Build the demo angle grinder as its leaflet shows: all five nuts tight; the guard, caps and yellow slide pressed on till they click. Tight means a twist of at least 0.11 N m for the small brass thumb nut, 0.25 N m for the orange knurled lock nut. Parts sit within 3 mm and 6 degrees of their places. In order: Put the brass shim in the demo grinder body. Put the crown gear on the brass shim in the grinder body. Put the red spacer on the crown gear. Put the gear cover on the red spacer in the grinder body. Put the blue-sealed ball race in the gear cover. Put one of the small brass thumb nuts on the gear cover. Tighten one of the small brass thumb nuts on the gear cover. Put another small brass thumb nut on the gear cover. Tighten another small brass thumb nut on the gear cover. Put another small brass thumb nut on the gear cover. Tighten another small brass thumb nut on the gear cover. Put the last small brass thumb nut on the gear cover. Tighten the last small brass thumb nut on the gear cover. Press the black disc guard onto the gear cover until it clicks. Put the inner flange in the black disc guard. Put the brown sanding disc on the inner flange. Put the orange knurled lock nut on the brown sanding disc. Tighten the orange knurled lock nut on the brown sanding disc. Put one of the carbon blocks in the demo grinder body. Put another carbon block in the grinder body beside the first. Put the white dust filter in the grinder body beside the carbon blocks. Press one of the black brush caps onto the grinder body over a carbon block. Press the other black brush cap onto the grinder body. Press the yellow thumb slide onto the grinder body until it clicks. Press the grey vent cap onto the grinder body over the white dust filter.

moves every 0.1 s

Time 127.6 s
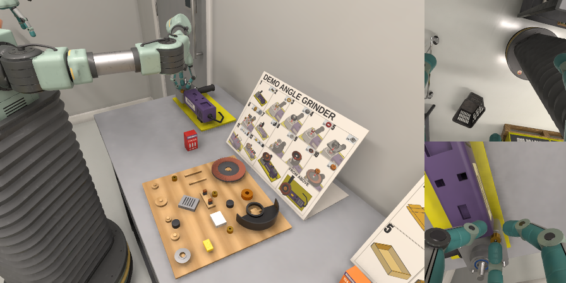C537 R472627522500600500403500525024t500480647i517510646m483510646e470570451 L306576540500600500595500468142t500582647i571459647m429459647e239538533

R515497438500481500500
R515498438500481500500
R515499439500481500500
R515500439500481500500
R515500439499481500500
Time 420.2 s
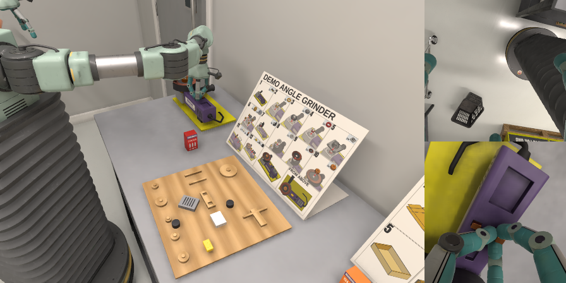C537 R487635512493600495412491453002t500494646i509505646m490506646e472571447 L308577537500600500595500468142t500582647i571459647m429459647e241538529

hold
hold
Rt500501500i493499497m507498497
Rt500501500i499500500m501500500
Rt500498500i501501500m499501500
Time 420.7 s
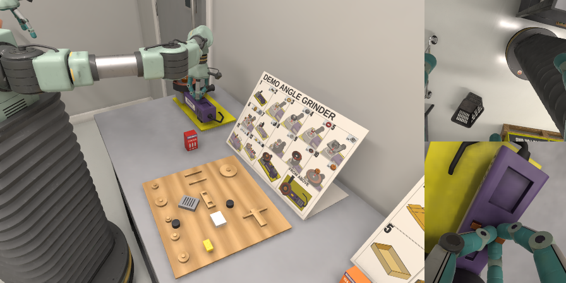C537 R487635512493600495412491453004t500494646i510505647m489506647e472571447 L308577537500600500595500468142t500582647i571459647m429459647e241538529

Rt500497500i502502500m498502500
Rt500495499i503502499m497502499
Rt500496500
Rt500496500
Rt500496501m501500501
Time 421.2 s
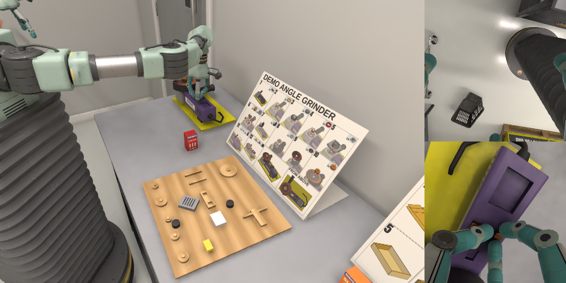C537 R487635512493600495412491453012t500488645i513507646m486508646e472571447 L308577537500600500595500468142t500582647i571459647m429459647e241538529

Ri500500501
Rt500497501
hold
hold
R499491499t500498501
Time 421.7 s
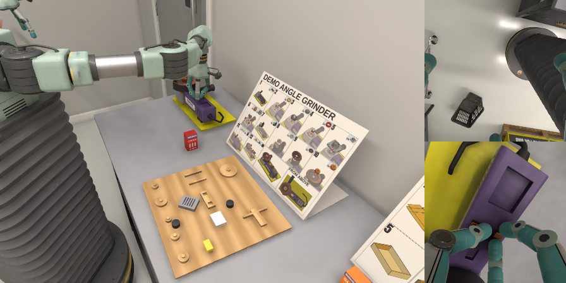C537 R487634512493600495412491453013t500486646i513507647m487508647e472571447 L308577537500600500595500468142t500582647i571459647m429459647e241538529

R499482499501500499500
R498474499502500497500
R498471499504500495500
R498474498504500494500
R498479499503500496500
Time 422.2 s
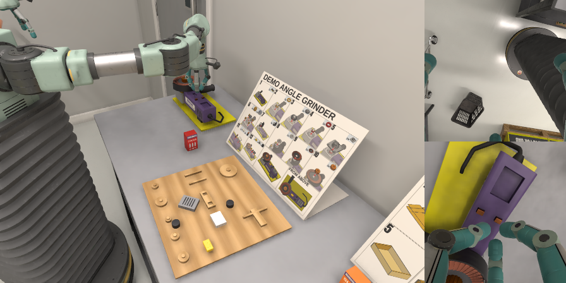C537 R487624512499600499412499453014t500485647i513507647m487508647e474567443 L308577537500600500595500468142t500582647i571459647m429459647e241538529

R499488499
R499494500501500499500
hold
hold
hold
Ri501501500m499500500
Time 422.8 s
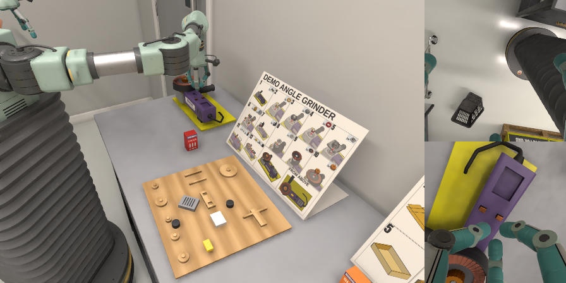C537 R487622512500600500412500453014t500485647i513507647m487508647e474565442 L308577537500600500595500468142t500582647i571459647m429459647e241538529

Rt500491503i509505503m491505503
Rt500470506i527516506m473516506
Rt500448503i545526503m454526503
Rt500449498i548528497m452528497
Rt500465495i534520494m466520494
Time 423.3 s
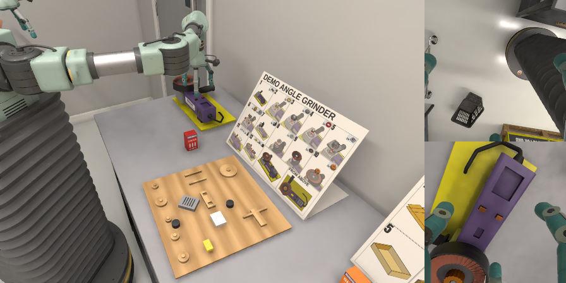C537 R487622512500600500412500453123t500430650i560535651m440535651e474565442 L308577537500600500595500468142t500582647i571459647m429459647e241538529

Rt500480494
hold
hold
Rt500499500m499500499
R499498497t500507501i497498500m503498500
